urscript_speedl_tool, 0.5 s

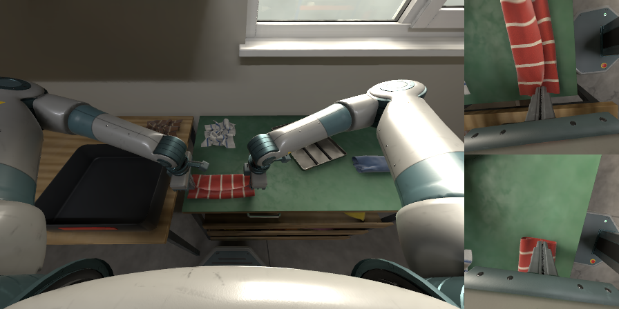R 84 585 295, 0 100 10, 1 10 -100, 2. L -167 586 290, 0 100 10, 1 10 -100, 2. Base. Head 0 52. Camera 618, 0 79 61, 100 0 0

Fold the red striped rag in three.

speedl(in_tool([-0.001, 0.015, -0.004, -0.07, 0.00, 0.00]), a=5) # right
rq_move(255) # right
speedl(in_tool([-0.001, 0.013, -0.002, -0.07, 0.00, 0.02]), a=5) # left
rq_move(255) # left
set_base([0.000, 0.000, 0.000])
set_head([0.00, 0.00])
